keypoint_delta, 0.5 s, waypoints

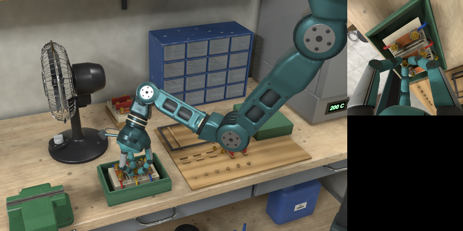R -103 757 905, 0 100 1, 61 -1 79, 16, tips 0 -17 152, 14 8 152, -13 8 153. Base. Camera 833, 1 53 85, 100 -2 0

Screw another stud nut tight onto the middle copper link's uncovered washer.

R500500501511499510488500487t500514493i481489488m520489487 B500500500
